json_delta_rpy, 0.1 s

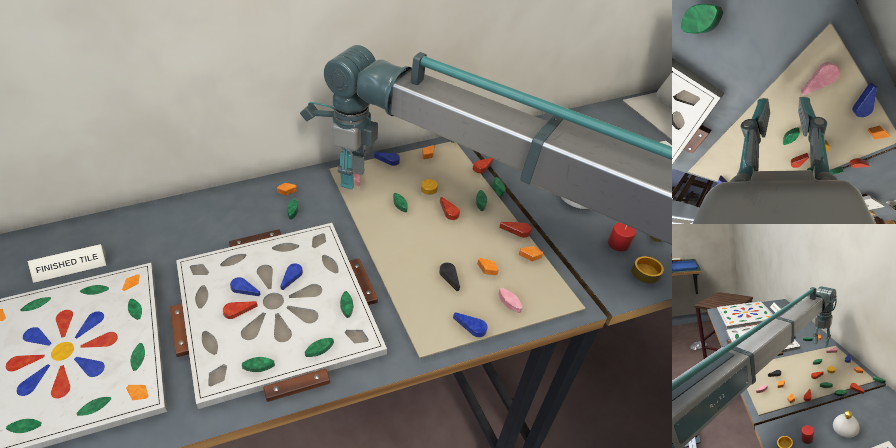R 843 373 61, 0 0 -100, 60 -80 0, 38. Base. Camera 69 776 780, 65 -30 -70, -46 -89 -4

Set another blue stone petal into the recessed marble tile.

{"arm": {"position": {"x": 9.7, "y": -23.1, "z": -1.5}, "rotation": {"roll": 0.1, "pitch": 0.0, "yaw": 0.2}}}
